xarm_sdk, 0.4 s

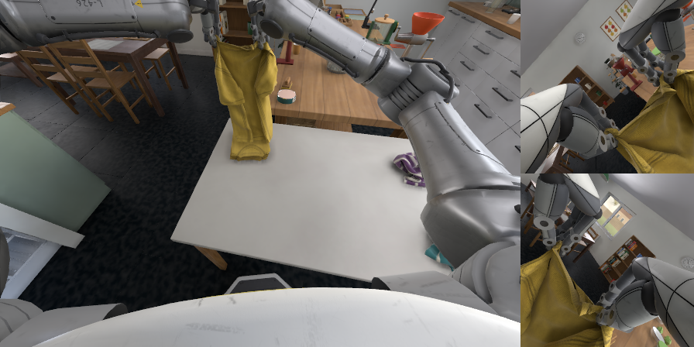R 781 -60 1228, 38 0 -92, 87 34 36, 1, tips 17 40 136, 25 57 136, 7 57 137, -11 51 132. L 780 77 1234, 38 0 -92, -87 34 -36, 0, tips 17 -44 135, 27 -58 137, 6 -48 133, -11 -51 132. Base. Camera 131 -6 1413, 60 -5 -80, -9 -100 0
right.set_servo_cartesian([780.5, -59.9, 1228.4, 158.9, 7.5, 108.7])
right.set_gripper_position(7)
right.move_thumb(16.6, 40.0, 135.8)
right.move_index(24.9, 56.6, 136.5)
right.move_middle(6.7, 57.3, 136.9)
right.move_ring(-11.1, 51.3, 131.6)
left.set_servo_cartesian([779.5, 76.7, 1234.1, -158.8, 7.3, -108.4])
left.set_gripper_position(0)
left.move_thumb(17.3, -43.6, 134.7)
left.move_index(27.0, -57.5, 136.7)
left.move_middle(5.9, -47.6, 133.3)
left.move_ring(-11.4, -51.3, 131.7)
base.move(0.0, 0.0, 0.0)

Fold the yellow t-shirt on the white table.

right.set_servo_cartesian([742.7, -57.6, 1233.4, 160.2, 7.2, 108.9])
right.set_gripper_position(0)
right.move_thumb(19.6, 65.8, 125.8)
right.move_index(21.5, 40.8, 130.2)
right.move_middle(6.0, 48.1, 132.3)
left.set_servo_cartesian([741.0, 79.7, 1240.6, -160.1, 6.9, -108.5])
left.set_gripper_position(1)
left.move_thumb(19.3, -65.7, 125.9)
left.move_index(22.0, -41.1, 130.0)
left.move_middle(5.7, -45.7, 132.4)
left.move_ring(-11.4, -51.2, 131.7)
base.move(0.1, 0.1, 0.0)
